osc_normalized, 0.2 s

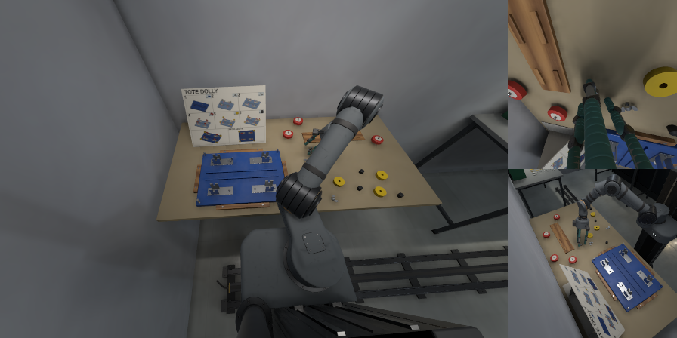R 610 -189 28, 31 27 -91, -69 -59 -41, 53. Base. Camera 11 164 733, 56 -4 -83, -6 -100 0

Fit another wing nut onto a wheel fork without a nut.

[0.004, -0.004, -0.011, -0.148, 0.178, 0.001, 0.17, 0.000, 0.000, 0.000]
